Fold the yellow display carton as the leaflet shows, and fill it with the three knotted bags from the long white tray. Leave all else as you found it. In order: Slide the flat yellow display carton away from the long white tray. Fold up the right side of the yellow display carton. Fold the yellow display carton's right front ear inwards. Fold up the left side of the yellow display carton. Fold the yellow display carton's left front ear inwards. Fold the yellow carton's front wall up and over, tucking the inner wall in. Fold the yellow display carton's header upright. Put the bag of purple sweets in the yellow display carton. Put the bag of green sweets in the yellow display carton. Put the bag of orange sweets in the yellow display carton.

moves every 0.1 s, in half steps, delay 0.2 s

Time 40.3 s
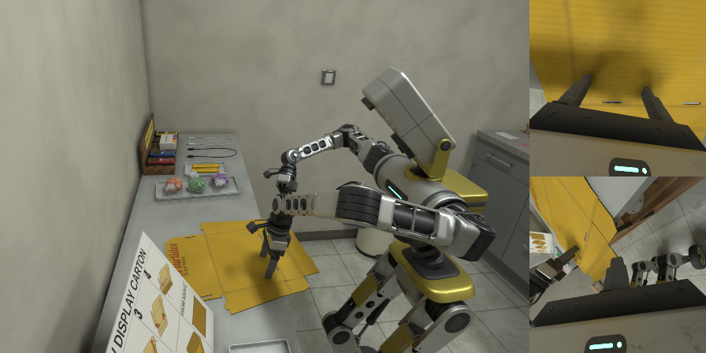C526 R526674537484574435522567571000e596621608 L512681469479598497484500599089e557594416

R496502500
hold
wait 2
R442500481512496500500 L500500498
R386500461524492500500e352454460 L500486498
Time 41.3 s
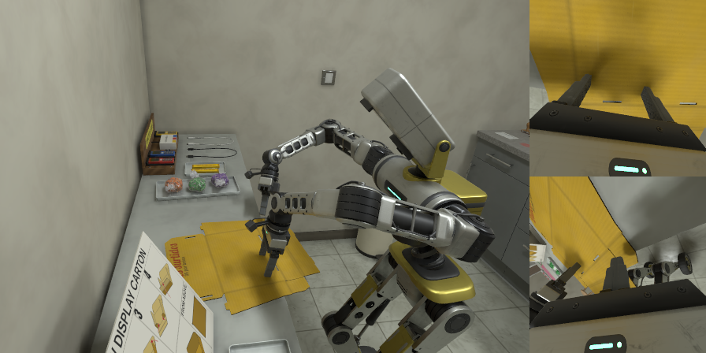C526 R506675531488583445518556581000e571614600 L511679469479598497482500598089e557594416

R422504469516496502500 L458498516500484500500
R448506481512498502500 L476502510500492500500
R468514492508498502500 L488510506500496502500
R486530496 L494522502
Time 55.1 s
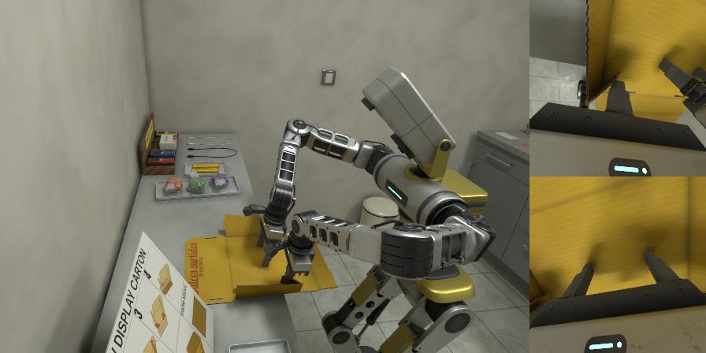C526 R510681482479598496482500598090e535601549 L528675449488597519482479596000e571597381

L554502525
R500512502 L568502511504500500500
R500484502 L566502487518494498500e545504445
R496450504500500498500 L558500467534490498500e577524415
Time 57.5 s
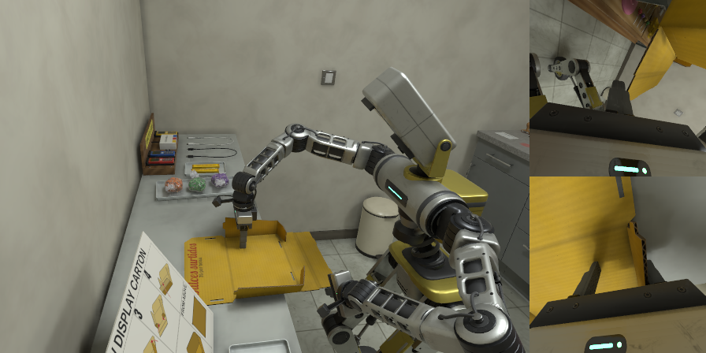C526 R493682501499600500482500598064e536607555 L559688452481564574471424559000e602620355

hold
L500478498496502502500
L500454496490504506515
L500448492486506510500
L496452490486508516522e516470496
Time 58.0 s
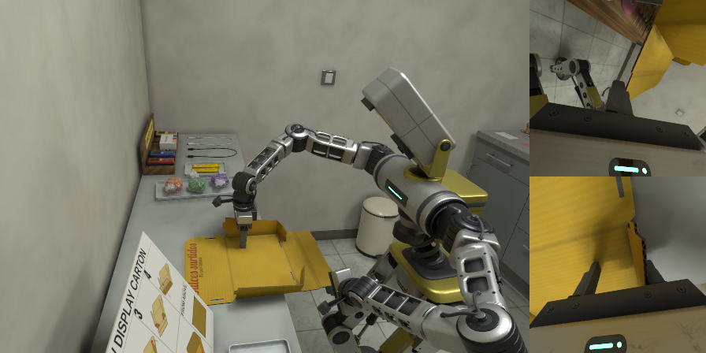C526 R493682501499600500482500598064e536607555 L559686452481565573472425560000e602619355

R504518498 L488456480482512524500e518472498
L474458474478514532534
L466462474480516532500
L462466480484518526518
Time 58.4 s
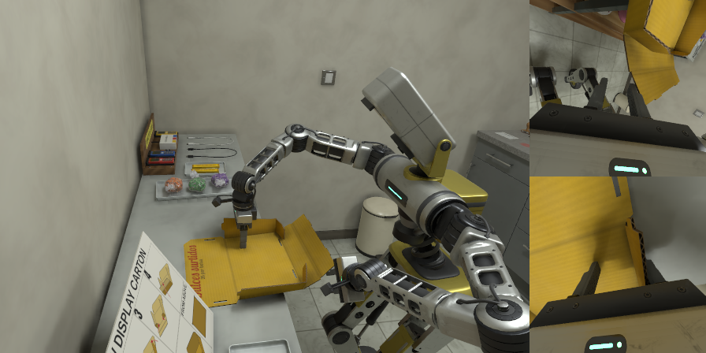C526 R493681500500600498481502598065e536607556 L559676449477571566485430570036e606613354

L454470487486518520500
L450476491488522516513
L448484499488532510500
L448490505490538504500
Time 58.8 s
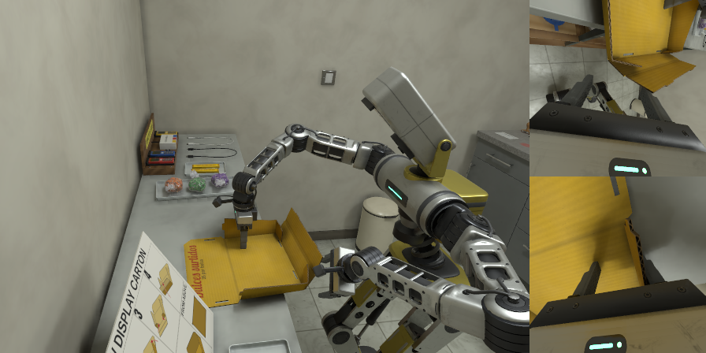C526 R493682500499600500482500598064e536607555 L550668444471575559510441580096e607609354

L466496506494526500500
hold
L496500500
hold
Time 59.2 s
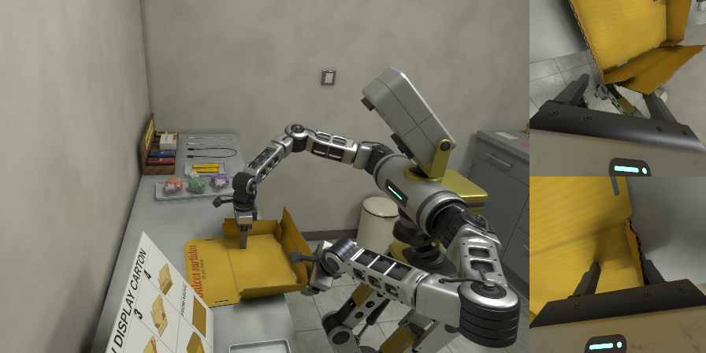C526 R493682500499600500482500598064e536607555 L542666444481578560529446579097e598607358

L496502502
L496500518500498500500
L494500534500496500500e470480518
L490500538500494500500
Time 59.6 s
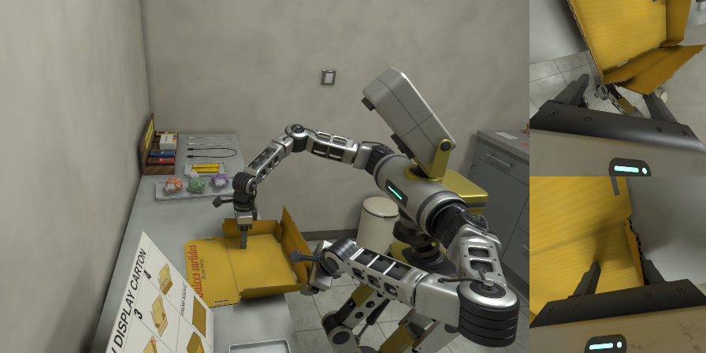C526 R493682500499600500482500598064e536607555 L542666445481578560529446579097e597607358

L490500532500492500500
L490500524502488500500
L486500516504480500497
L476500506506464502500
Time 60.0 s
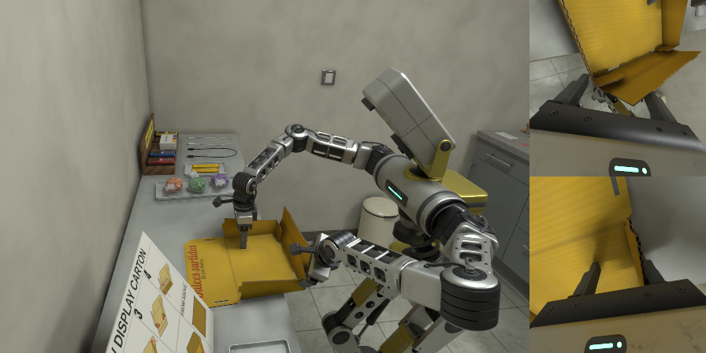C526 R493682500499600500482500598064e536607555 L541666452478578559526447580097e591603362

L466502500506452502500
L462504500500452500500
L462506500490454496500
L466508500482458488500
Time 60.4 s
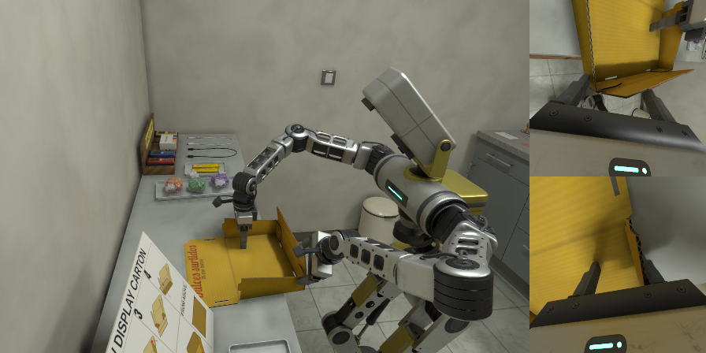C526 R493682500499600500482500598064e536607555 L537665454464576554507444583094e589600364

L470512500478464478497
L474518502474474468500
L480520502470480464500
L492518498472480464500
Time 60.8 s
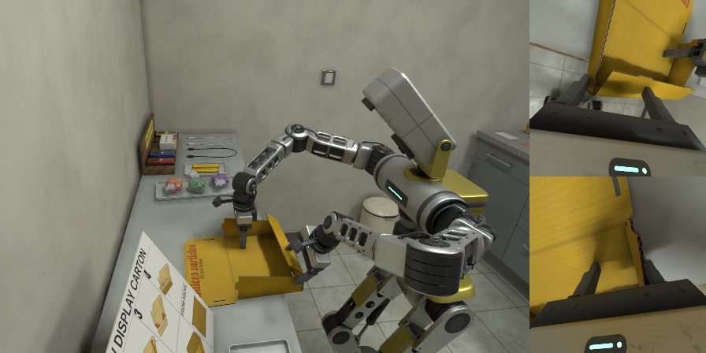C526 R493682500498600500483500599064e536607555 L531667454460587529474459587092e579597372

L506512494476476466516
L516510496484466476500e477482546
L520510502492456486507e484482536
L522508506496450490500e488486530
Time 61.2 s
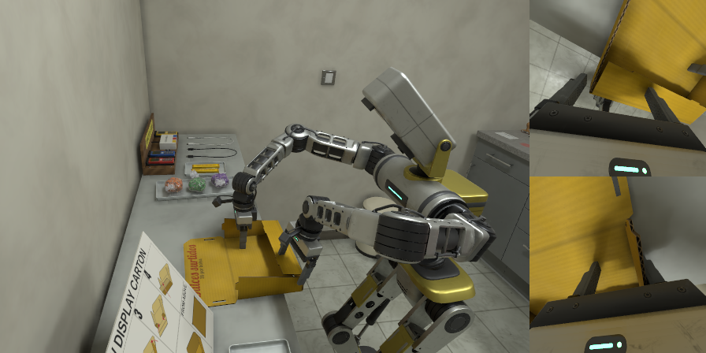C526 R493682500498600500483500599064e536607555 L530669453479598507453484586108e569592386

L520508510498450490500e488490530
L516510514498450492500
L512510516500448492495
L504508518502448492500
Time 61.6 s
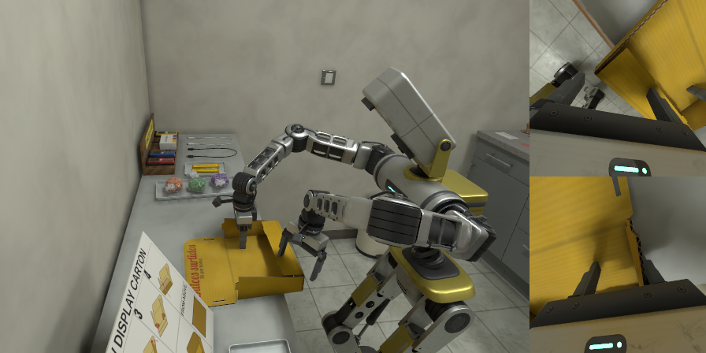C526 R493682500498600500483500598064e536607555 L535669455483599499424488564110e567588392

L498508518504448492491
L494508520506450494500
L492510518506450496484
L488510516506450498500
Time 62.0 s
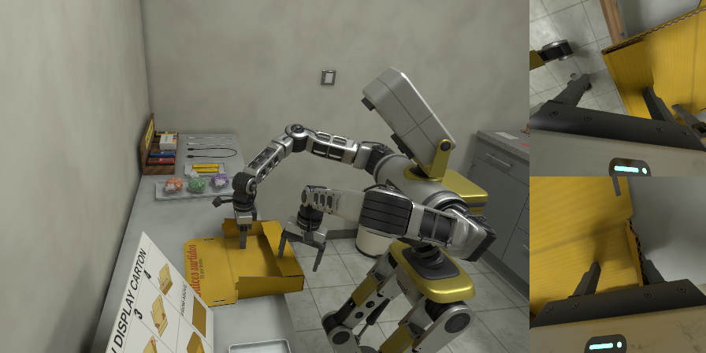C526 R493682500498600500483500598064e536607555 L535669460487599497405489530096e564587398

L490510514506448498476e492498522
L488508512506448500500e494496522
L492510508506454498500e496498516
L494510504504472498500e496502508
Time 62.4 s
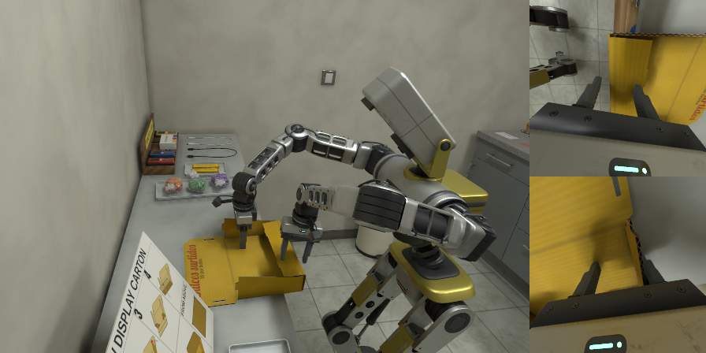C526 R493682500499600500483500598064e536607555 L532670464487599497401487492056e563587403

L496508500
L500506498500498498500
hold
hold
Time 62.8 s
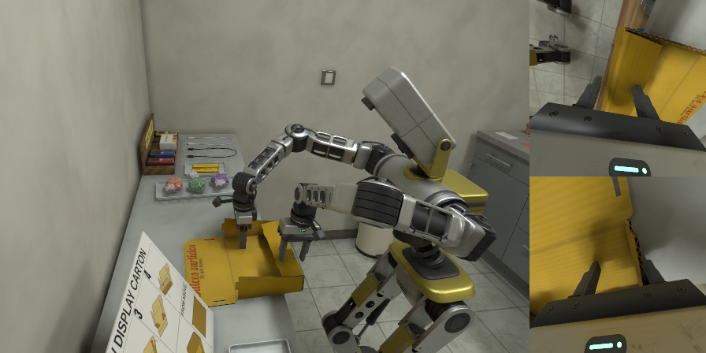C526 R493682500498600500483500598064e536607555 L531670465487599497404487475056e562586405

L496514494500502494500
L494522490502504492492
L496528490502504490500
L500530494502502488489
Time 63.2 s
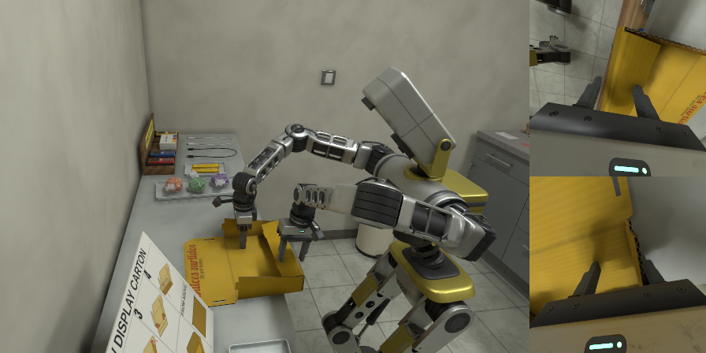C526 R493682500498600500483500598064e536607555 L531671464488599497404488476056e562587405

L504530496502500488500
L506530498502500488496
L508530498502500486500
L508530498502502486494
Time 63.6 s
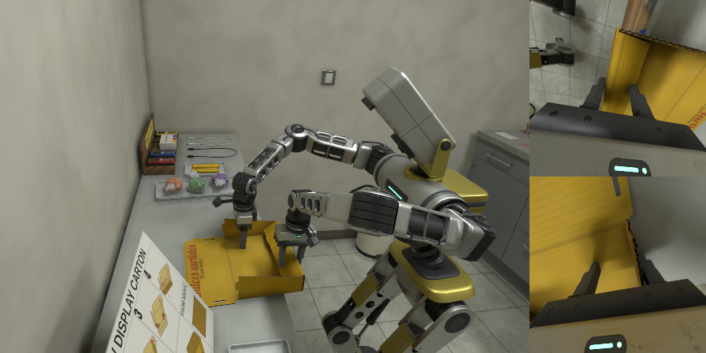C526 R493682500499600500483500598064e536607555 L530675464494600499403494477040e561591404

L512530500504502486500
L510528500502500486494
L510516500
L506504500500500498471
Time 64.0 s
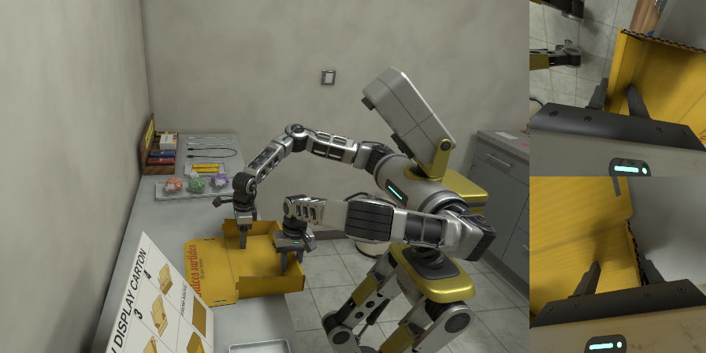C526 R493682500499600500483500598064e536607555 L532679464502600501403502477030e559595404

L510500500500500504500
L512498500500502502500
hold
L500500500500500498500
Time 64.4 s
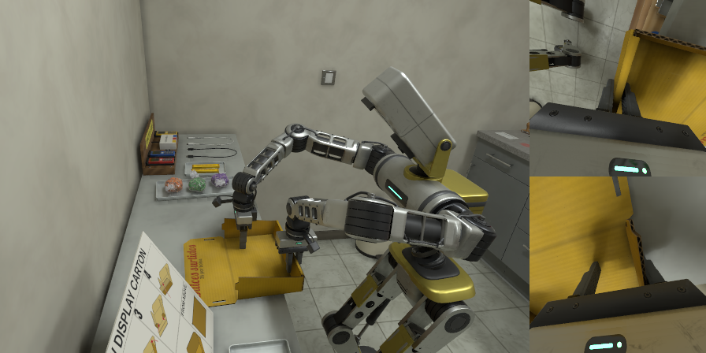C526 R493682500498600500483500598064e536607555 L534680464499600500403499477009e559595404

hold
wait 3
L500504500500500500507
L500510500
L500516500
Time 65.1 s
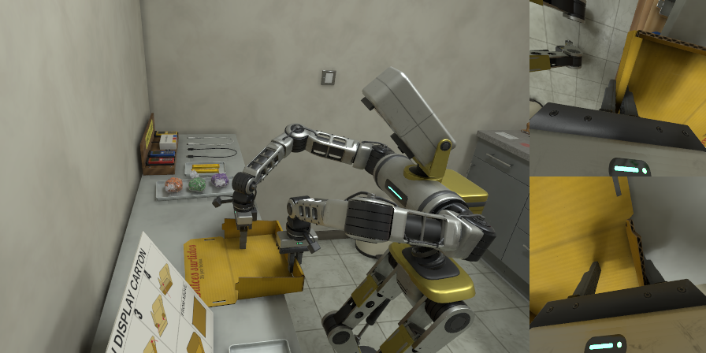C526 R493682500499600500482500598064e536607555 L534680464500600500403500477008e559595404

L500520500
hold
L500520500500500500507
hold
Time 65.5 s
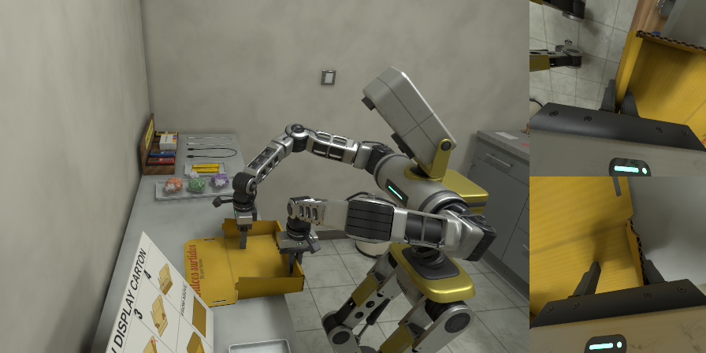C526 R493682500498600500482500598064e536607555 L534680464500600500403500477009e559595404

hold
L500514498
L500516498498502498505
L500520498
L500524498
L500528498
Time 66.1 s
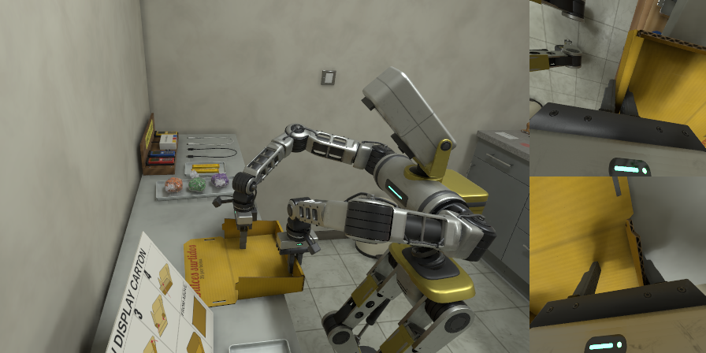C526 R493682500498600500482500598064e536607555 L534681464500600501403500477009e559595404

L500530498
hold
hold
R504498504 L500510498500500498490
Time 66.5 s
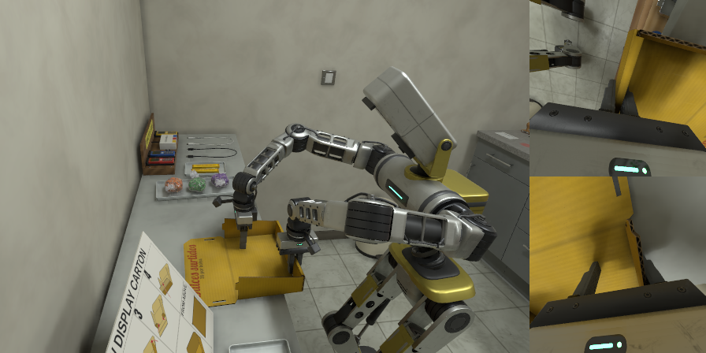C526 R493682500498600500483500598064e536607555 L534681464499600500403499477009e559595404

R502476504 L500492500500500498523
R492438506496504500500 L500484502
R484406508486510504511 L498480510500500500510
R478400514482512504500e520458532 L492488532
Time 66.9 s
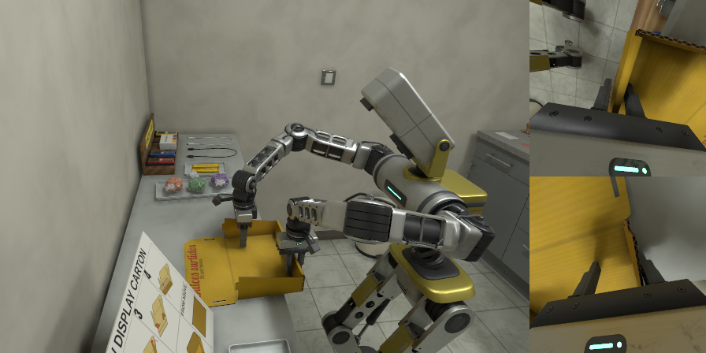C526 R493680501499600501482499598064e536606555 L534681464500600500403500477024e559595404

R472410514482516504495e518466526 L489496554
R466436520478530500500 L485500566
R462464528472546494487 L483502572e485510570
R458484530470552490500 L481502584e487514582
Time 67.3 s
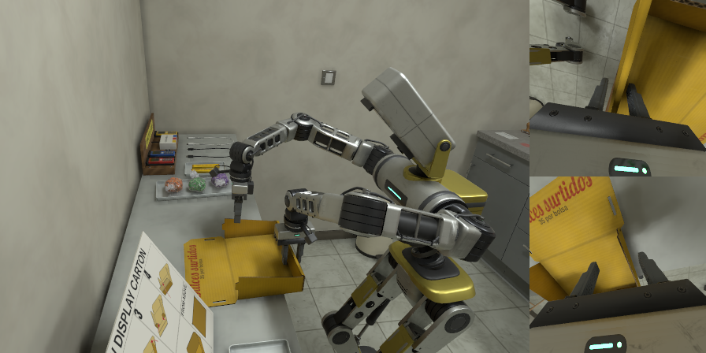C526 R487658503495599487494513599070e540598561 L532678473500600500403500477034e558595409

R458492528470550490488 L479502590
R460496526470548490500 L483504578
R462498524470546488488 L487506560500500500473
R462506522468544484500 L492504534
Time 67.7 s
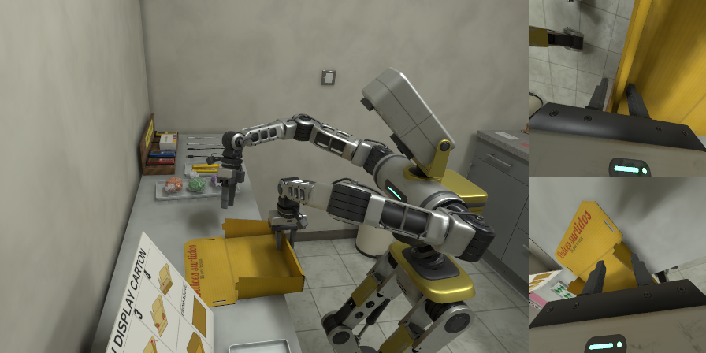C526 R478654510493594467532533589045e542601568 L528678491500600500403500477034e555598426

R460512522466542482487 L500502510
R460524522466538476500 L516502500500504502500
R462536522466534470488 L530502500500506500500
R466544516464532468500 L536500502500506500497
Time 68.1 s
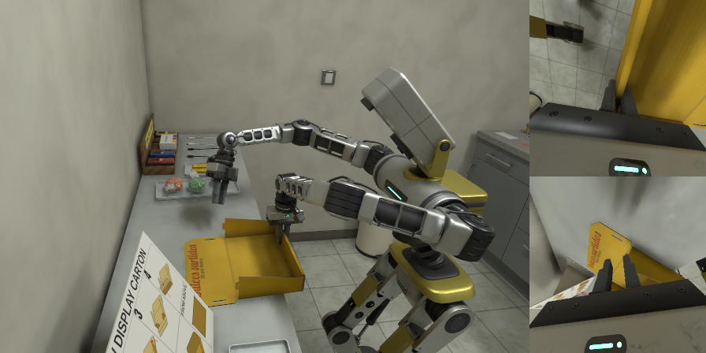C526 R471655515491586450560545566020e542607571 L527678497500600500403500477009e555601435

R468546510462534466494 L536502500500506500497
R474550502460538464500 L522502500500504500497
R480552494462540466500 L508500500502502498497
R486548490474530476500
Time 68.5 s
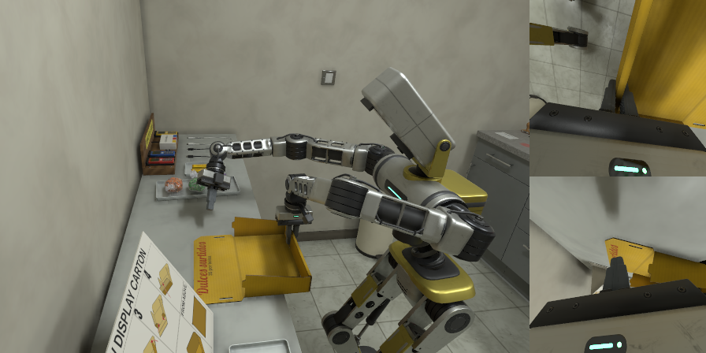C526 R463663518494571430584541535000e538618564 L534678497499600500402499482009e555599433

R492542484486518488500 L500502500500500500500
R498534474494508496500
R502528472
R502516480
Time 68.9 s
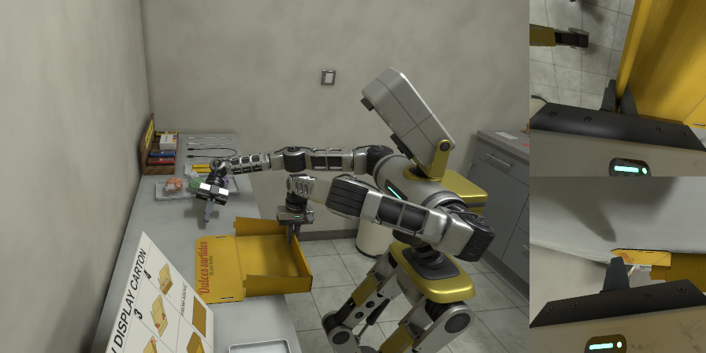C526 R460675515489556418596529506000e537629558 L535678497500600500402500483009e555599433

hold
hold
hold
hold
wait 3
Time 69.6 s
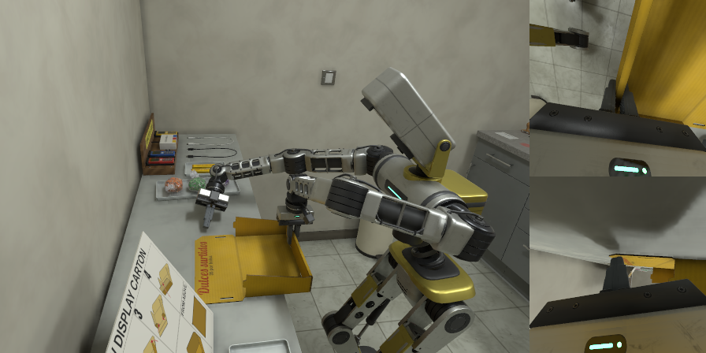C526 R461678512488556418596529506000e537631558 L535678497500600500402500483009e555599433

R500502502 L502508500498500510500
R500504502 L502516502496500522500
R500506502 L502520502496500526500
R498506496 L502518500496500522500
R502506478 L502512500498500512500e502498508
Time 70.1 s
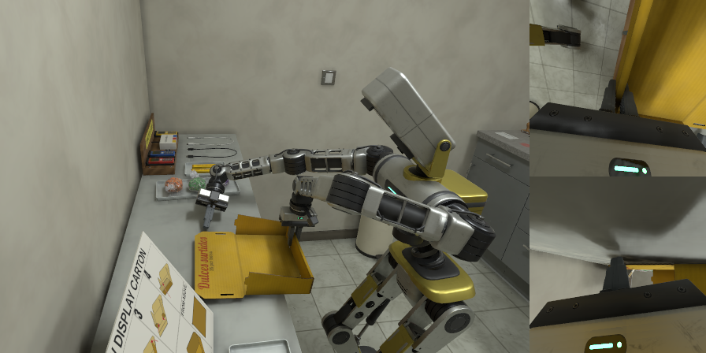C526 R461678512488556418596529506000e537631558 L535681497489599498402488483009e556596434

R508504460
R509504454
R507500454 L500502500500500498500
R504482472
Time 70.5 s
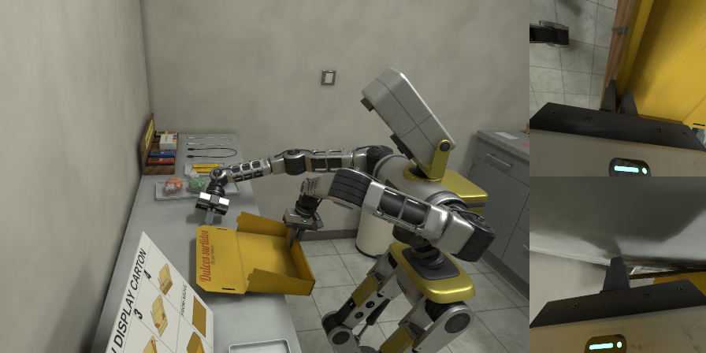C526 R462679506488556418596529506000e538632558 L535682497480598496404479483009e557594436

R500460492502496498500e496472502 L500502500500500500500e492514494
R502454502504494496500e494466498 L500502500500500498500e494514492
R508456498504492496500e498470500 L500498500500500494500
R514458502504492496500e498472506 L500496500502502492500
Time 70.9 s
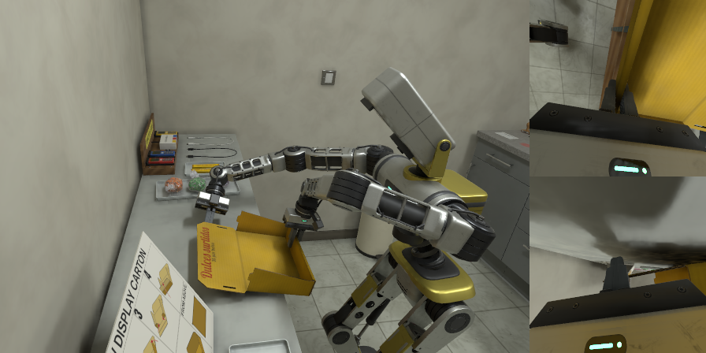C526 R462674502490557418596528508000e538629559 L535682497479598496404479483009e557595436

R518460504504492494500 L502494500502502488500
R522466502506492494500 L504496498500502482500
R524470504506492494500 L502496498500500480500
R526474506504492494500 L502494500500500478500
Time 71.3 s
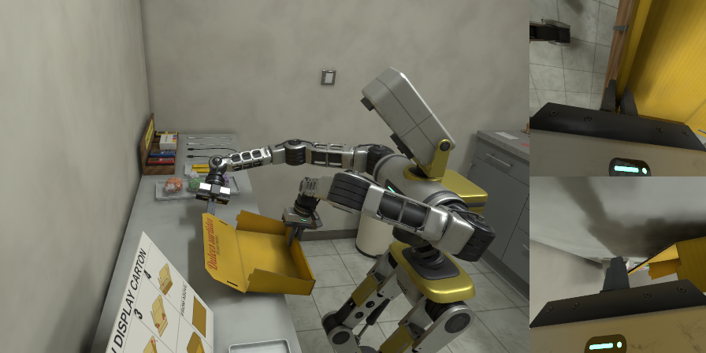C526 R466666502497560420596524514000e537623560 L535681497482598498403482482009e556596434

R530480506504492496500 L504494500500502478500
R532482506506492496500 L504496500502502482500
R534484506506492494500 L504498498500502484500
R538488506504494494500 L502498498500502482500
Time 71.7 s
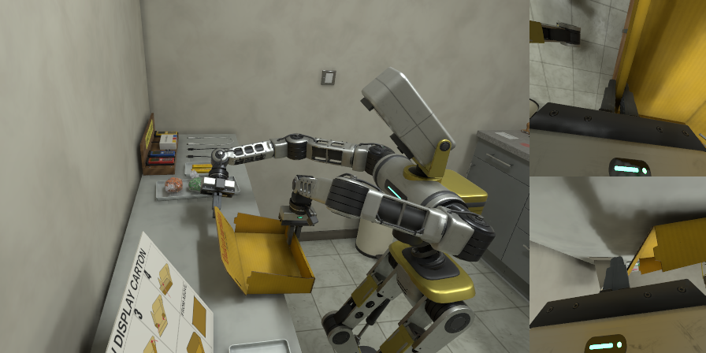C526 R471661503503563422596520520000e538619564 L534679497491600500402491481009e556598432

R540492506504494494500 L500496500500502484500
R538490506504494496500
R534492506504494496500
R526496506502496496500 L502502498498502494500
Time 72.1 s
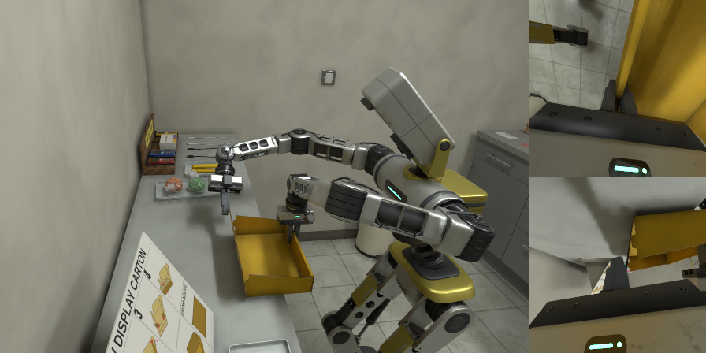C526 R480658505510566426595515526000e541616570 L534678497499600501402499482009e555600431

R520498502502496496500
R514500500
R508500498
hold
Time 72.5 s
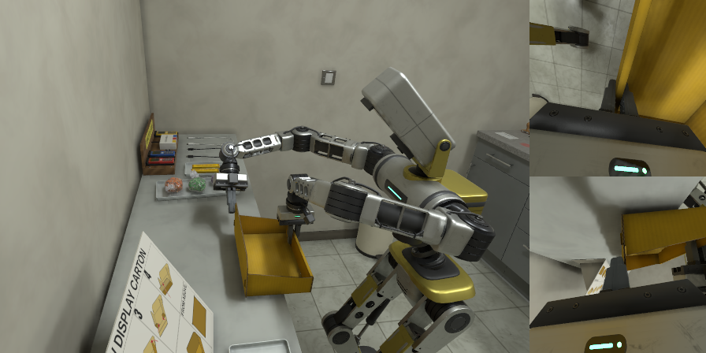C526 R484657506512567427595513528000e543614574 L535678497499600501401500483009e555600431

hold
R490498508
R476496522
R474492538
R483486550
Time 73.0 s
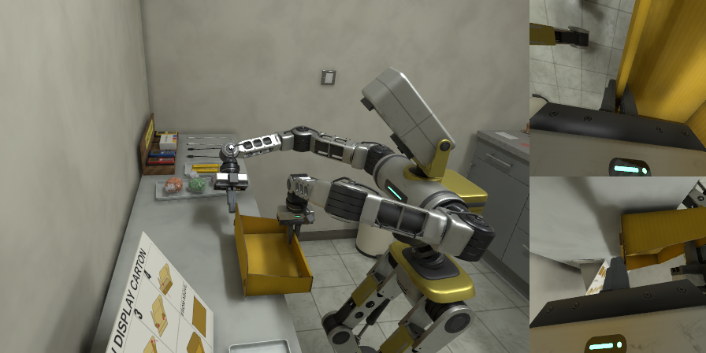C526 R484657506513567427595513529000e543614573 L535678497500600501401500483009e555600431

R491476562
R497472574 L496500500
R515482592510502502500e526478540 L480500496
R533494606520504502511 L464502492500500502500
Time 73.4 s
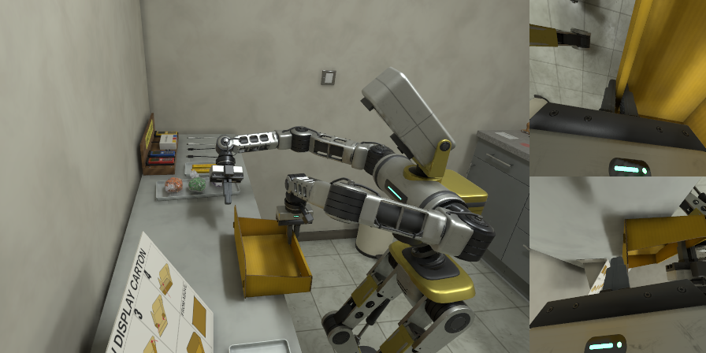C526 R480654517513567427595512529000e543614573 L535678497502600500402502483009e555601432

R543500612524504502500 L448502489
R543502612526504502519 L436500485
R543502612526504502500 L430500483
R543502612524504502522 L432500485
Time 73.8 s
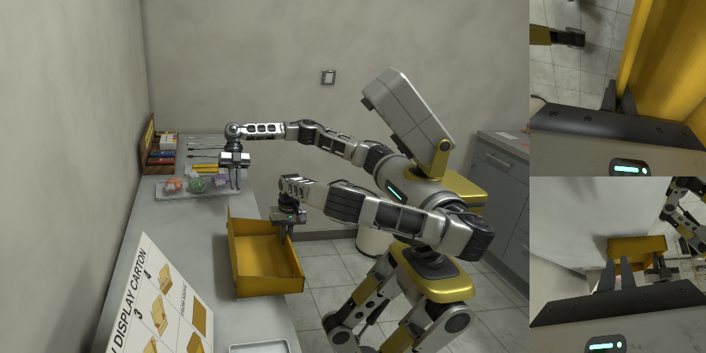C526 R486651539511575435595511528011e551610584 L527678495501600500402501483009e554603432

R543502612524504502500 L442500489
R539502604522504502500 L456500490
R525502564514502500500 L476500494
R508500520506500500500
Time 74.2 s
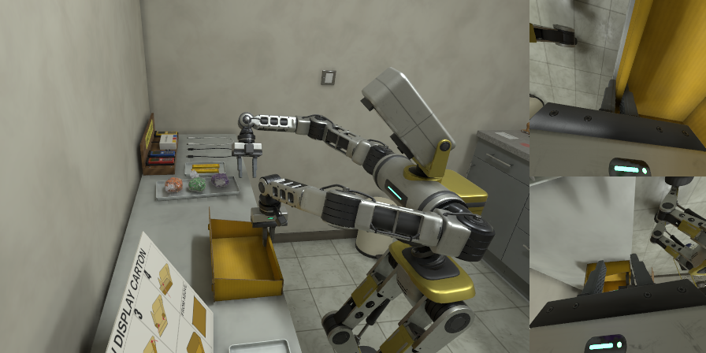C526 R495652564507586450596507526044e563609594 L513678492501600500402501483009e554608435

R500500500502500500500 L498502498
hold
R502500506502500500511 L500500500500500500527
R517500546510502500500
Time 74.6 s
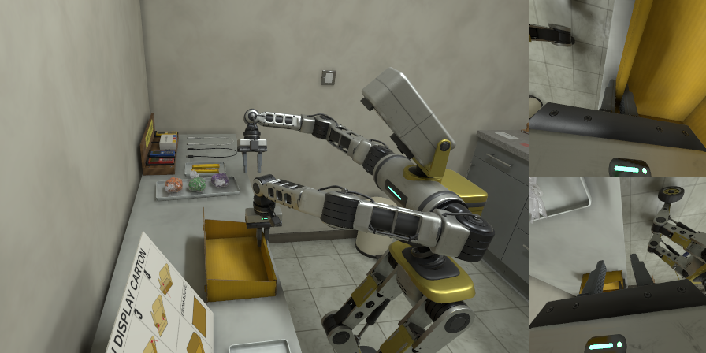C526 R498652572506590456596506526044e567609597 L510678491501600500402501483009e554609437

R535500590518504502514 L500496498
R543502612522504504500 L504476486
R543502612524504502511 L506454470
R543500610526506502500 L507432452
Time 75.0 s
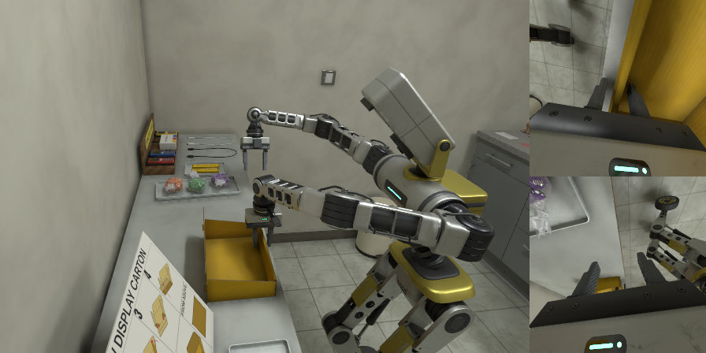C526 R502652582505592462597505525067e571610600 L510678491501600500401501483036e554609436

R543500612526506502511 L509418442
R543502612526504502500 L515426432
R541502612526504502511 L521442426
R543502612524504502500 L527454418
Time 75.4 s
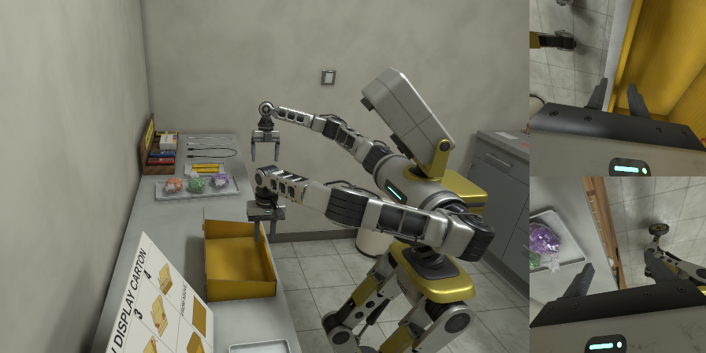C526 R511652603502597478598503522089e580612604 L511667483500600500401500483036e555599425

R539502604522504502500 L533456416e531462416
R525500564516502502500 L543460414e539464414
R508500522 L549462409500500498500e547472409
R498500500502500500500 L555466403e555478405
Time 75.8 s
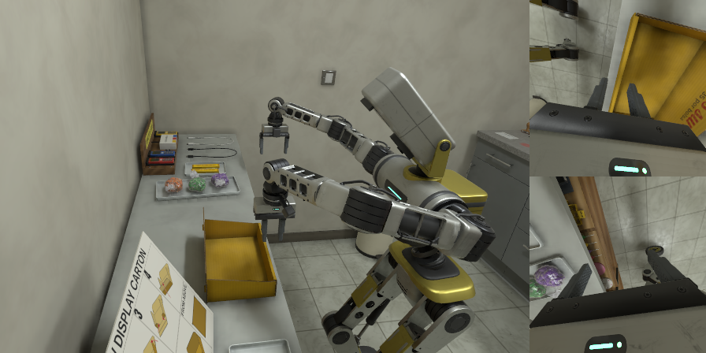C526 R521652630500600497598500519100e586614606 L517653464500600500401500483036e560591407

R498500498 L561470401
L569474397
L575476391
L583480387
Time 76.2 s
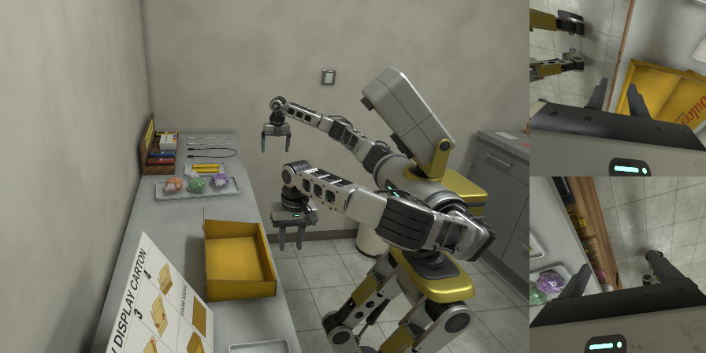C526 R522652633500600500598500518100e587614606 L529645443500600501402500483036e572585386

L589484383e617520411
L597490377
L595494381
L559498425
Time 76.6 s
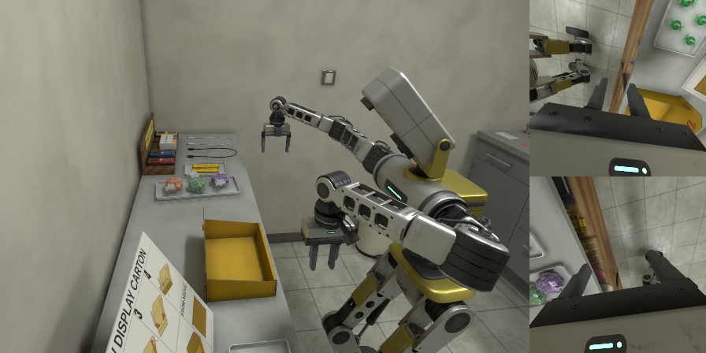C526 R522653633500600500598500518100e587615606 L547641419500600501401500483036e595588365

L520500474
hold
hold
hold
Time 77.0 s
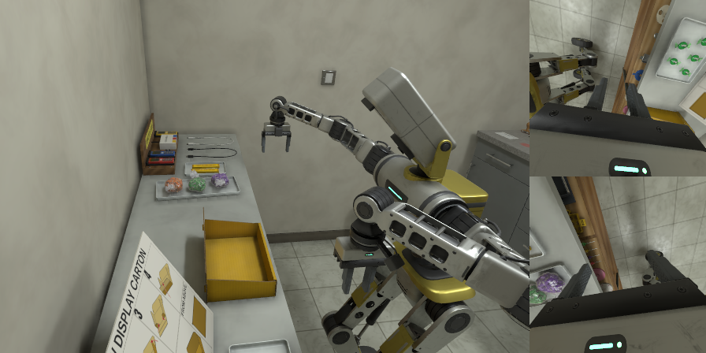C526 R522652633500600500598500518100e587615606 L560640403500600501401500483036e613597355

hold
L500500500
L502500500
hold
hold
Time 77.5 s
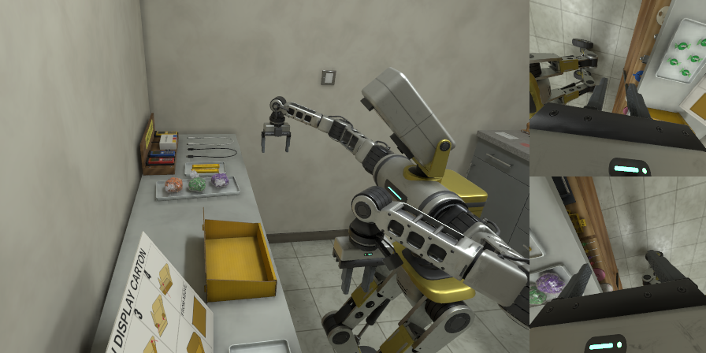C526 R522652633500600500598500518100e587615606 L560640403501600500401501483036e613596355

hold
B504500503
B516500513
B532501527
